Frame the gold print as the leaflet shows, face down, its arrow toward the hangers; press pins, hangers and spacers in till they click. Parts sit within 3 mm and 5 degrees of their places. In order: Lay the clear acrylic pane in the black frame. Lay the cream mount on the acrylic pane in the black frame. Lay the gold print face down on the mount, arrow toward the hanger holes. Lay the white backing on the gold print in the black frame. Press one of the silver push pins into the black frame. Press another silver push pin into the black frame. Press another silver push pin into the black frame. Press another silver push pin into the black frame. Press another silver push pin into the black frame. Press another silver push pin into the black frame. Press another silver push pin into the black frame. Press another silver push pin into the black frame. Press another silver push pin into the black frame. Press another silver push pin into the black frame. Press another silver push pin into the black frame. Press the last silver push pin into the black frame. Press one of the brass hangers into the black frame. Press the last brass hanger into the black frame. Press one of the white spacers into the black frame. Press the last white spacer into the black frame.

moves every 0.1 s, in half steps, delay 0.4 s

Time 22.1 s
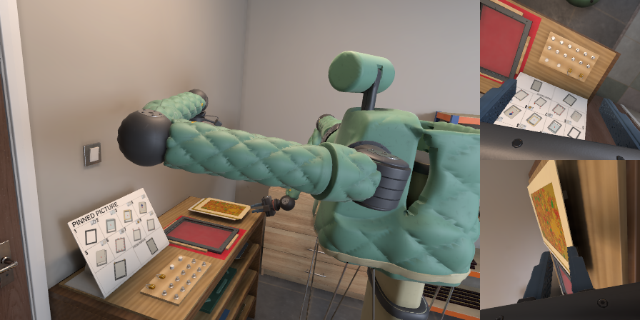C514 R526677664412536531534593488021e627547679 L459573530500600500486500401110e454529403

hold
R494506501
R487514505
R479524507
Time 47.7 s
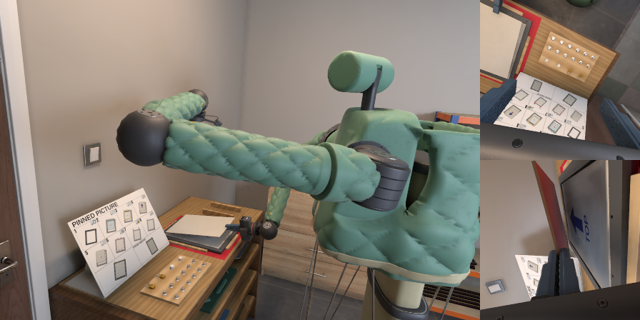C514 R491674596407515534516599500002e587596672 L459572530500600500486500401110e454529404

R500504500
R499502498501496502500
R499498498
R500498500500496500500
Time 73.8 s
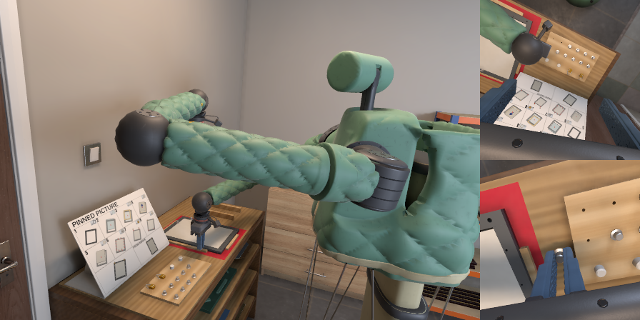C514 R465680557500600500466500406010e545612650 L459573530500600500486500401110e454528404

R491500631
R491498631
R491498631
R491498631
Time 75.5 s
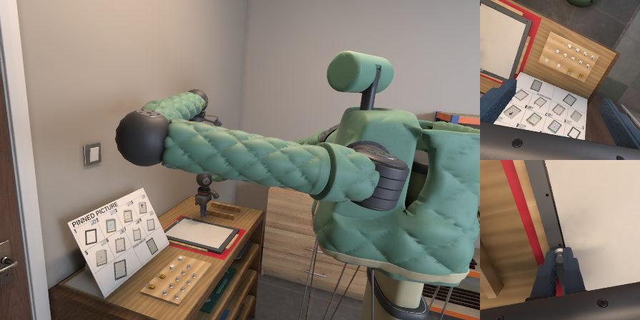C514 R458682638500600500466500406010e575589672 L459573530500600500486500401110e454528404

R504524498
R504522498
R505522497
R507526496
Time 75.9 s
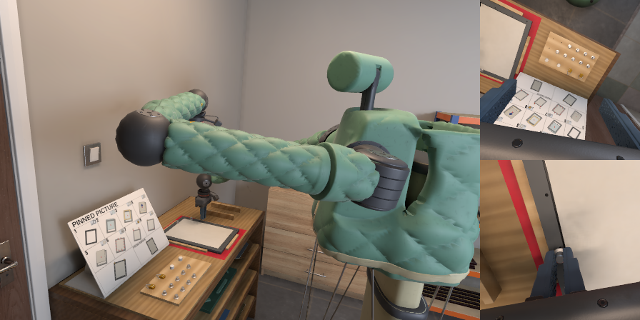C514 R458685638500600500466500406010e574590671 L459573530500600500486500401110e454528404

R507526496
R505522497
hold
hold
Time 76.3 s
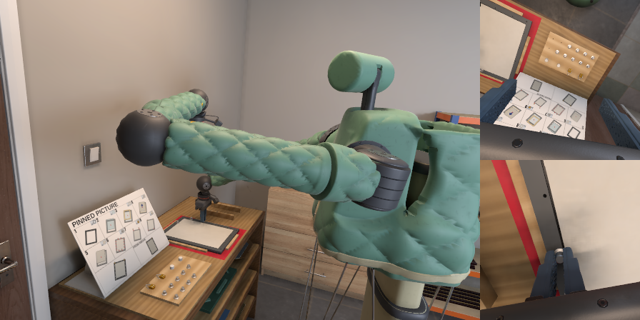C514 R458689638500600500466500406010e574592671 L459572529500600500486500401110e454528404

R504508498
R502498499500500500515
R501496497
hold
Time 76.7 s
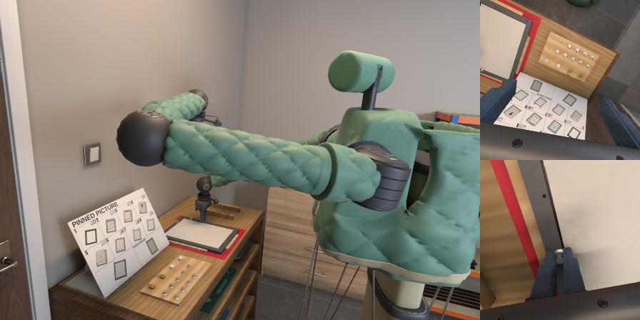C514 R458690637500600500466500406010e574592670 L459573530500600500486500401110e454529404

hold
R504490498
R504480498
R502466495
R500452478
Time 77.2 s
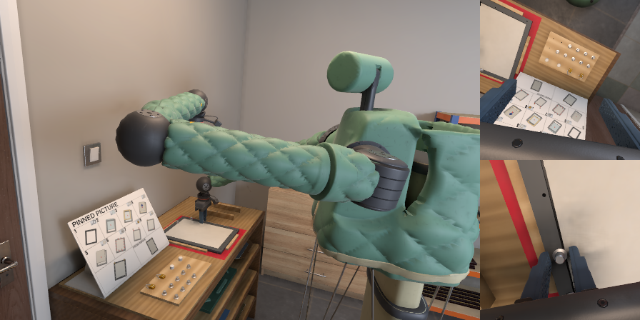C514 R458690638500600500466500406025e574592670 L459573530500600500486500401110e454529404

R499446455e481492498
R498464418
R498490388
R499502372
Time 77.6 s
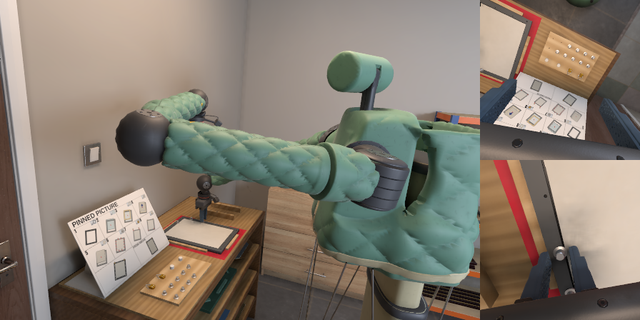C514 R458686637500600500466500406025e574591671 L459572529500600500486500401110e454528403

R499504368
R498502370e438544462
R498502370e434542460
R497502369e433546454
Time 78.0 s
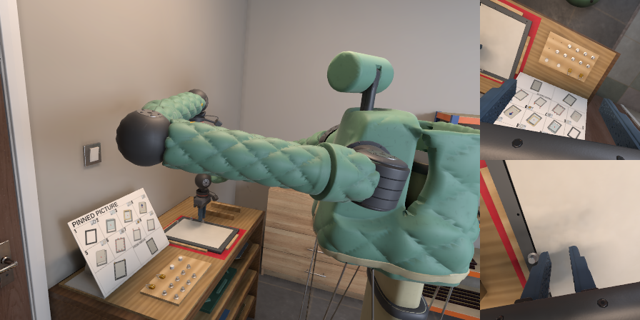C514 R458680621500600500466500406025e570591670 L459572529500600500486500401110e454529403

R499504368500500500503e430550448
R497502369e430550444
R498502370e430550439
R499502368e429548433
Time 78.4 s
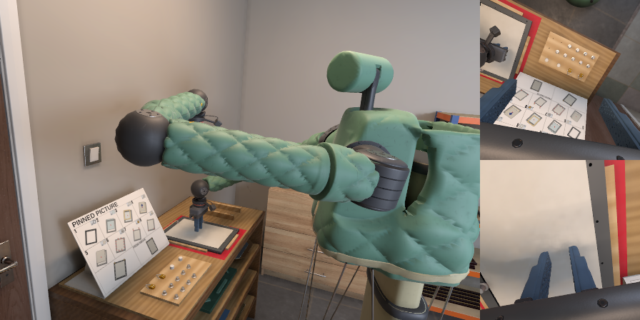C514 R457681592500600500466500406025e559600663 L459573530500600500486500401110e454528404

R497502373e432546429
R498500384e437542431
R499502399e445534438
R501500428
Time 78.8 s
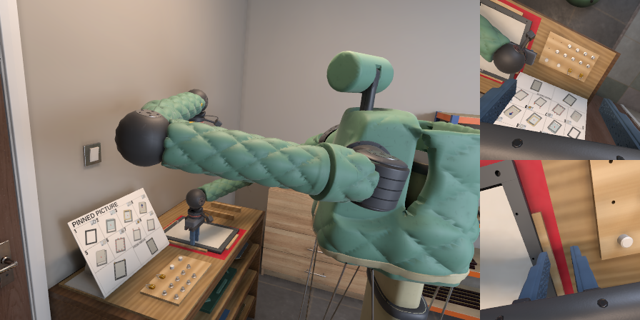C514 R457682563500600500466500406028e545610652 L459573529500600500486500401110e454528404

R500498457
R502498481
R503498492
hold
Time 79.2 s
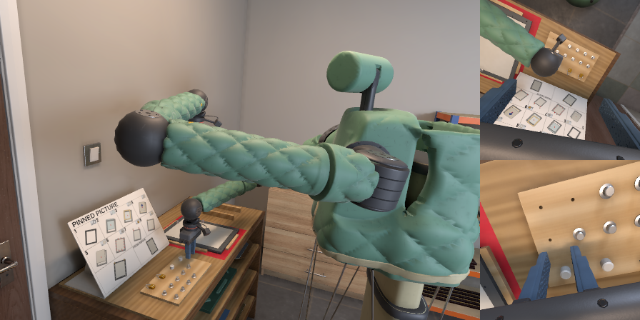C514 R456683538500600500466500406028e532619638 L459573529500600500486500401110e454528404

R501496497
hold
hold
R502504499
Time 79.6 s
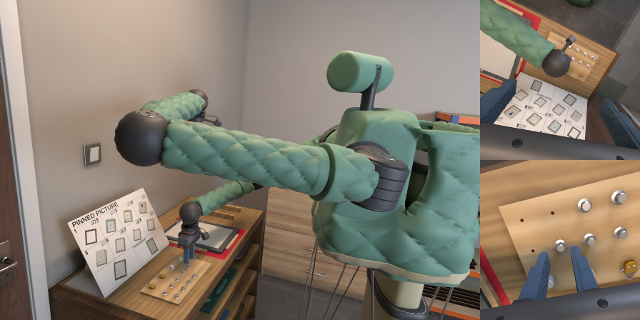C514 R456683532500600500466500406028e530621634 L459573530500600500486500401110e454528405

R502514499
R502522499
R502526499
R502524499
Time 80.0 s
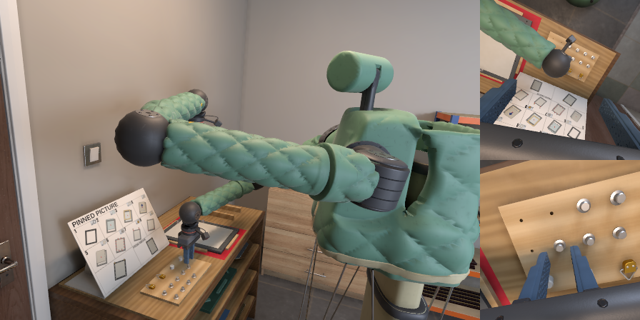C514 R456683532500600500466500406028e529621634 L459573529500600500486500401110e454528404

R504518498500500500472
hold
R501500497
hold
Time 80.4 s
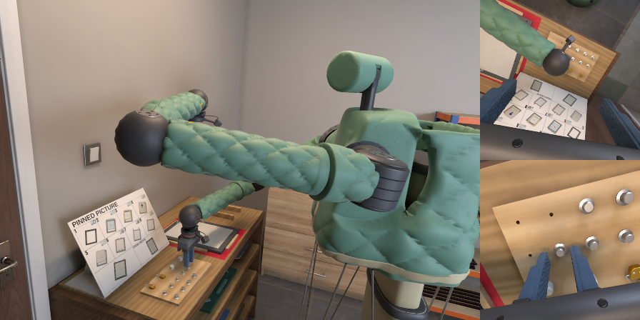C514 R456688533500600500466500406028e530622633 L459573530500600500486500401110e454528404

R501494497
R502484499
R503468501
R506450511
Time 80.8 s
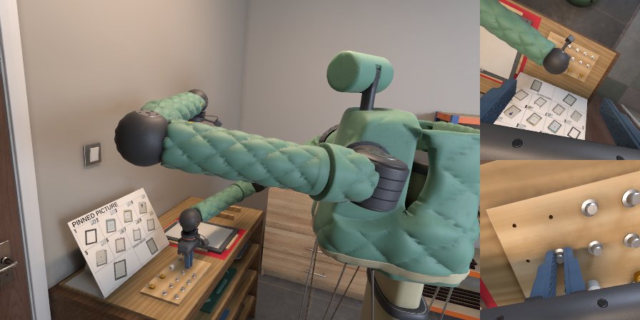C514 R456691533500600500466500406010e531623633 L459573530500600500486500401110e454528404

R508442529
R516460566e527464547
R523484601e551460564
R527498617e566462567
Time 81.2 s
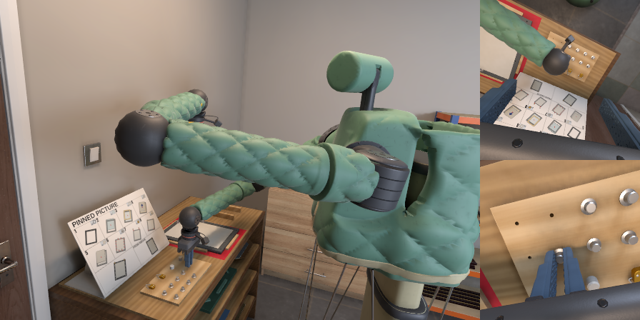C514 R456688533500600500466500406010e531622634 L459573530500600500486500401110e454528404

R527500621e569462563
R527500621e572460560
R527500617e568460553
R527500621e569456550
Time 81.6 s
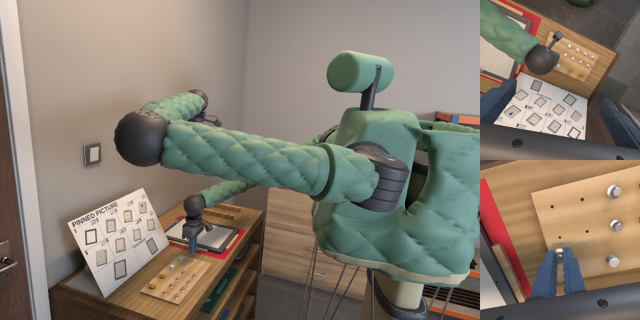C514 R459680547500600500466500406010e538615645 L459573530500600500486500401110e454528405

R528500623e569456546
R526498624e566454540
R528498623
R527500621
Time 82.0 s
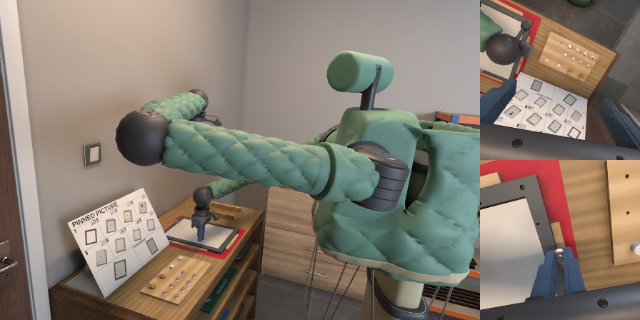C514 R464681574500600500466500406010e555605659 L459572530500600500486500401110e454528404

R527500617
R525498609
R520498591
R513498561
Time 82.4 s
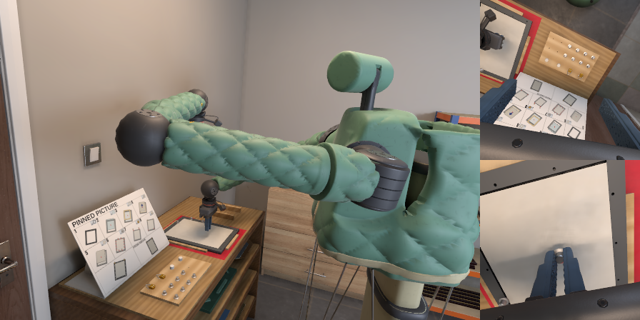C514 R470681602500600500466500406010e572594670 L459572530500600500486500401110e454528404

R509496534
R506496515
R503498505
hold
